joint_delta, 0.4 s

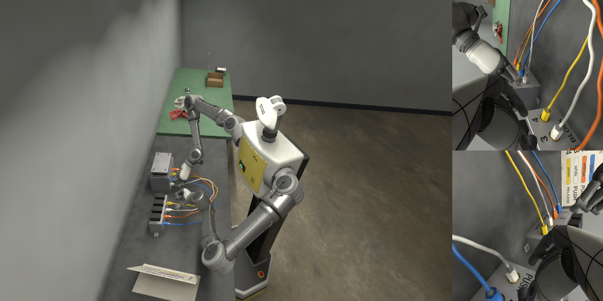R joints 39 83 -110 127 -39 -47 48, 402 -368 956, 54 -46 -70, 41 87 -26, 22, tips 15 25 122, 17 79 123, 7 47 78, -11 44 69. L joints 58 22 -102 111 -6 -43 13, 453 -169 990, 69 -23 -69, 37 93 7, 18, tips 16 -27 122, 17 -75 124, 7 -48 78, -11 -44 70. Torso joints 916. Base. Camera 642 624 2108, -39 -65 -65, -90 43 10

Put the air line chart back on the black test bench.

R508550493587518474457520t497487506i500513509m500500502r500500502 L536552486678510379511523t497516507i499484508m500501502r500501501 B500500500
